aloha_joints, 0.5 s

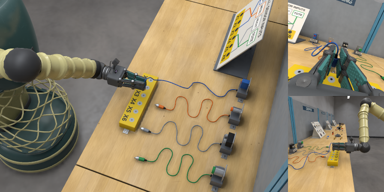R joints 126 14 41 125 12 88 139, 772 6 110, 100 4 1, 4 -100 -1, 13. Torso joints 495. Camera 1155 -894 1373, -22 54 -81, 92 39 0
[2.206, 0.248, 0.717, 2.189, 0.212, 1.535, 2.432, 0.12, 0.495]

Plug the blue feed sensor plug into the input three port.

[2.187, 0.241, 0.709, 2.188, 0.193, 1.571, 2.441, 0.00, 0.495]
